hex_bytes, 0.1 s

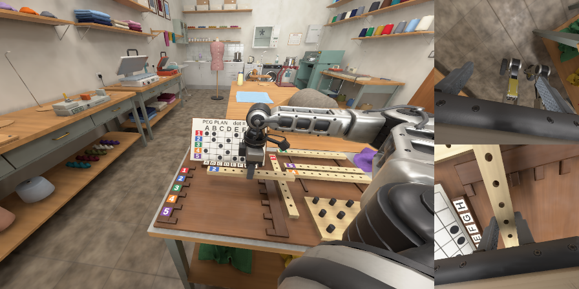R 114 360 374, 0 100 0, -12 0 -99, 28. L -357 255 14, 0 100 0, 81 0 59, 110. Base. Head -36 33. Camera 438, 0 55 84, 100 0 0

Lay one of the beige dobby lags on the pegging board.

6F0816821800800800FFF800800800800800800000800800800800800
